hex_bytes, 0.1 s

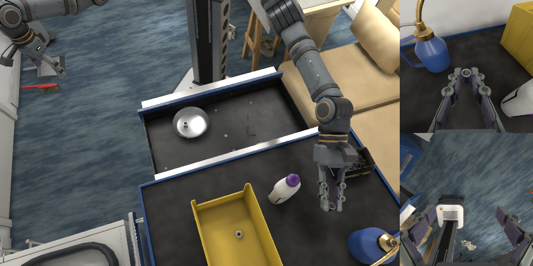R -553 663 606, 0 100 0, -88 0 48, 106. L 292 660 141, -4 49 -87, -100 0 4, 18. Camera 1693, -5 88 46, 100 5 0

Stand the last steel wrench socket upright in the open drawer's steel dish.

80080080080080080000087483C74F73B7FB86EFFF
